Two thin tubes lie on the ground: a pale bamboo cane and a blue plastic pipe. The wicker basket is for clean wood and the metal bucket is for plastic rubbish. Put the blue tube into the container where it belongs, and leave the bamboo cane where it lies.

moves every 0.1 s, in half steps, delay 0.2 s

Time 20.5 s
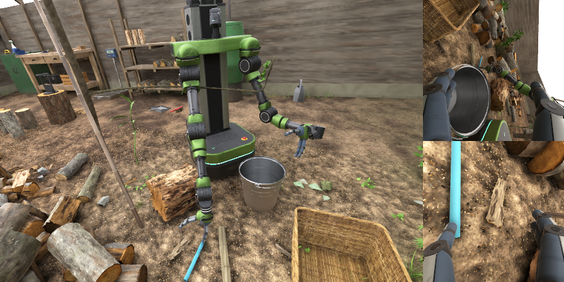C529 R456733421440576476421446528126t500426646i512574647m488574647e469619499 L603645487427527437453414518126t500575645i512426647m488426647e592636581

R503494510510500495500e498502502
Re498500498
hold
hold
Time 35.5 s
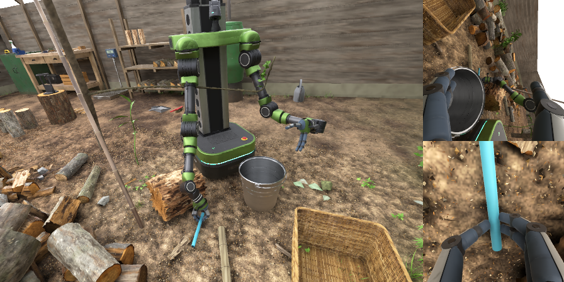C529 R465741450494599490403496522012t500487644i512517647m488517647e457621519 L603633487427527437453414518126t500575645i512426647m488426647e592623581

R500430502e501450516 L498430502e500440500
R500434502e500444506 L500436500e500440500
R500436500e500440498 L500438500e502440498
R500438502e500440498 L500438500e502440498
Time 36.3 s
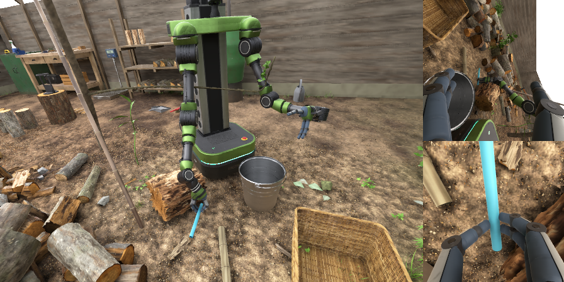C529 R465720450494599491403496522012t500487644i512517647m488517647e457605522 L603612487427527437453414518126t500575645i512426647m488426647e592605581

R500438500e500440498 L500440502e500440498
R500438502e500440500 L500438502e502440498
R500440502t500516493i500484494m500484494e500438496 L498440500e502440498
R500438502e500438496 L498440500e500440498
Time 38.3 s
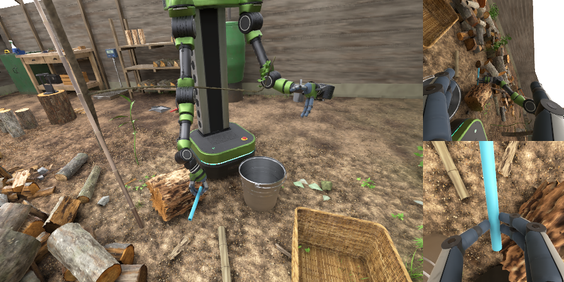C529 R470689452496600493402498521012t500487644i512516647m488516647e459575523 L603583487427527437453414518126t500575645i512426647m488426647e592574581

R625450560515500491500
R625446562515500493500
R625442562515500493500
R625442560517500493500
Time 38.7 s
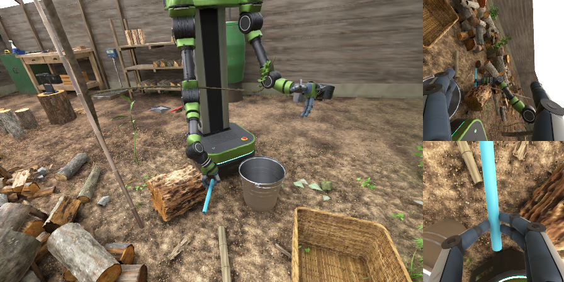C529 R492681461501600502402500521012t500487644i512516647m488516647e465580536 L603583487427527437453414518126t500575645i512426647m488426647e592574581

R627440558519500492500
R627440556524498494500
R627440556524498494500
R625438556526498494500
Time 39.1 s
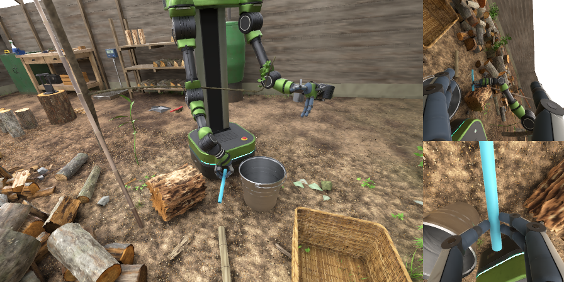C529 R509674469503599511402501521012t500487644i512516647m488516646e468582542 L603583487427527437453414518126t500575645i512426647m488426647e592574581

R623436558524500494500
R623434558524500496500
R623434560522502496500
R621436561522502496500
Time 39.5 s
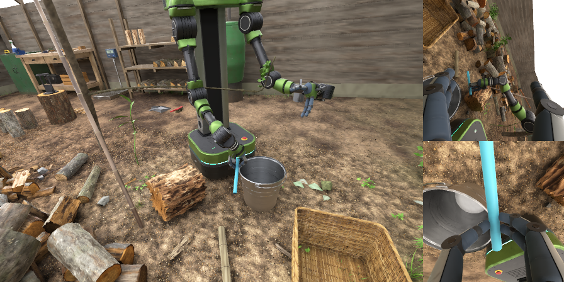C529 R529664479505597523402500521012t500487644i512516647m488516647e473581543 L603583487427527437453414518126t500575645i512426647m488426647e592574581

R620438567522502496500 L498498500
R618446571524504496500
R618460575524508496500
R608498574524516494500
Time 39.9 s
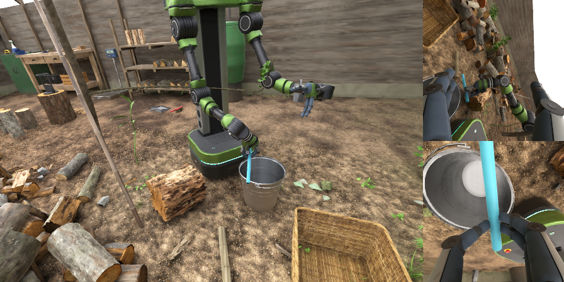C529 R548655489507594534402499522012t500487644i512516647m488516647e478580542 L603583487427527437453414518126t500575645i512426647m488426647e592574581

R596542569521526490500
R576586550515534489500
R555614532511540489500
R535624511504542494500t500515494i500484493m500484493
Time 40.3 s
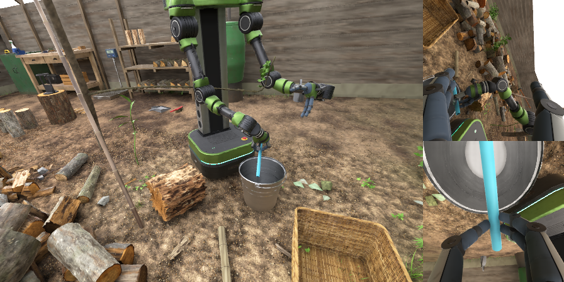C529 R564658499514589544405499532012t500487644i512516647m488516647e484578541 L603583487427527437453414518126t500575645i512426647m488426647e592574581

R520618500500540498500
R510594495496536502500
R504568498496528504500
R500540500496518504500
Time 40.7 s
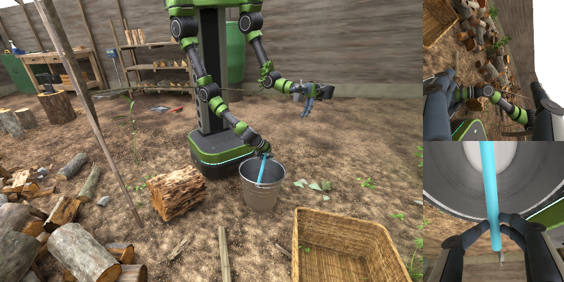C529 R570677501526587541415501553012t500486645i512516646m488516646e492574535 L603583487427527437453414518126t500575645i512426647m488426647e592574581

R498520500
hold
hold
hold
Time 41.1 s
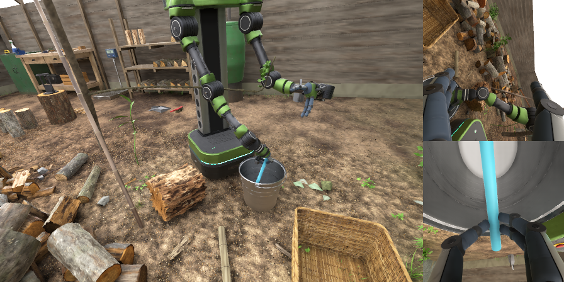C529 R570681501527588539418500558012t500486645i512516646m488516646e495572533 L603583487427527437453414518126t500575645i512426647m488426647e592574581

hold
R500500500e504502496 L498502502
R500510500e504510498 L498510502e502512498
R500522500e504524498 L498524502e502526498
R498540500e504536496 L500540500e502540498
R498554500e515538485 L500554500e502548498
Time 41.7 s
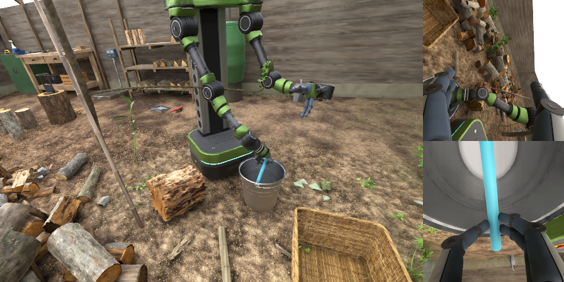C529 R570682500527588539418500558012t500486645i512516646m488516646e496573532 L603584487427527437453414518126t500575645i512426647m488426647e592576581

R498566500e534524467 L500564500e504552496
R500564500e530530472 L498564500e502554498
R500560500e521540480 L498560500e502556498
R498556502e506552494 L498556500e500558498
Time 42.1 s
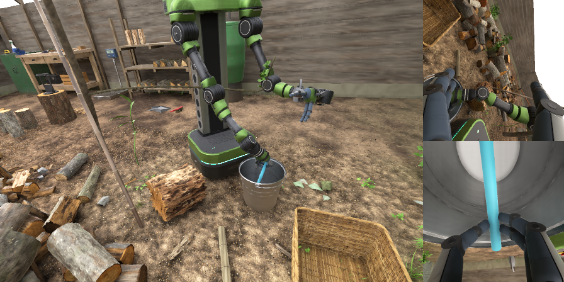C529 R570691500527588539418500558012t500486645i512516646m488516646e499578529 L603592487427527437453414518126t500575645i512426647m488426647e592583581

R498554500e508550493 L498556502e502556498
R498552502t500517493i500485494e500556500 L498554502e502556498
R500552500e506550496 L498554502e502554498
R498550502e494562506 L498550500e502556498
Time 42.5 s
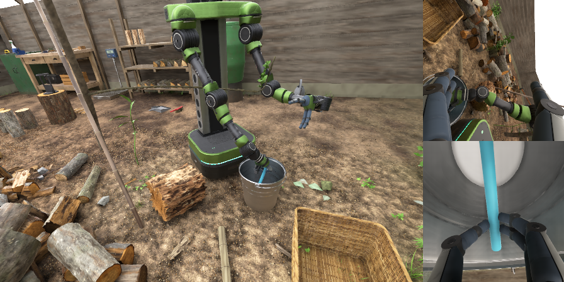C529 R570700500527588539418500558012t500486645i512516646m488516646e500586528 L603602487427527437453414518126t500575645i512426647m488426647e592592581

R500550500e496560504 L498550500e502554498
R498552500e500556500 L498552500e502556498
R500554500e504552496 L498554500e502556498
R500554500e502556498 L500554500e502556498
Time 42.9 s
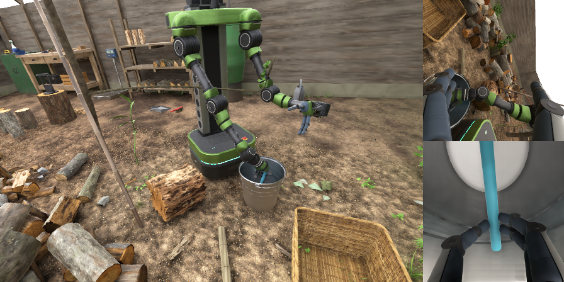C529 R570709500527588539418500558012t500486645i512516646m488516646e499595529 L603610487427527437453414518126t500575645i512426647m488426647e592601581

R498554502e498560502 L500554500e502558498
R498548502e485570515 L500550502e500556500
R498538502e470580528 L498540502e500554500
R500522500e474560524 Le500540500
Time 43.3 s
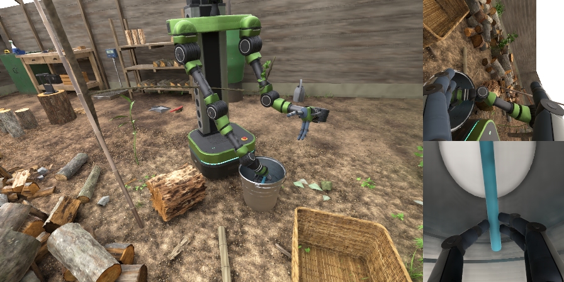C529 R570717500527588539418500558012t500486645i512516646m488516646e499604529 L603619487427527437453414518126t500575645i512426647m488426647e592609581

Re485536515 L498510500
hold
hold
hold
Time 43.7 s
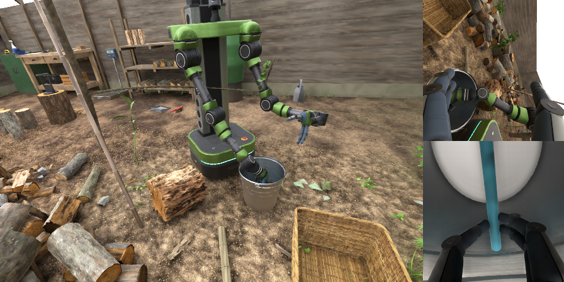C529 R570721500527588539418500558012t500486645i512516646m488516646e496612532 L603623487427527437453414518126t500575645i512426647m488426647e592614581

hold
Rt500515494i500487495m500488496
Rt500506497i500495498m500495498
Rt500499500i500501500m500501500
Rt500498500i500502500m500502500
Rt500497500i500503500m500503500
Rt500497500i500504500m500503500
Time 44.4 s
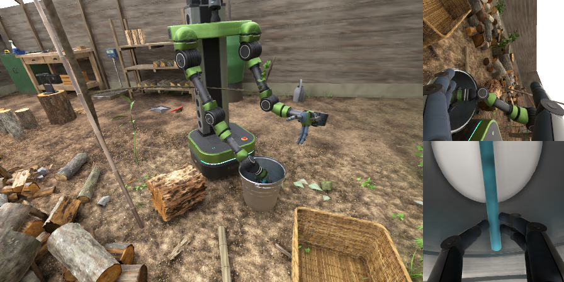C529 R570721500527588539418500558016t500484645i512518646m488518646e496612532 L603623487427527437453414518126t500575645i512426647m488426647e592614581

Rt500489500i500509500m500509500
Ri500507500m500507500
Ri500505500
Rm500502500
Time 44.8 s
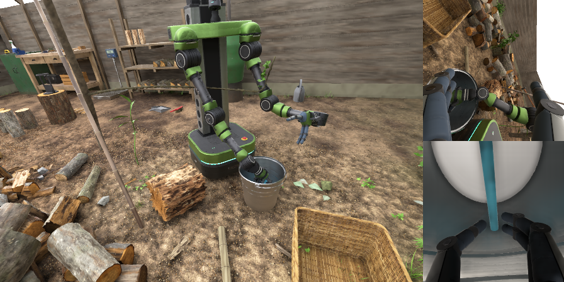C529 R570721500527588539418500558032t500475645i512525646m488524646e496612532 L603623487427527437453414518126t500575645i512426647m488426647e592614581

hold
Rm500501500
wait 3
R498490500e502492498 L498490500e502492498
R498480500e502480498 L498480500e502482498
R498466500e502466498 L498466500e502468498
R498452502e500454500 L498454502e502454500
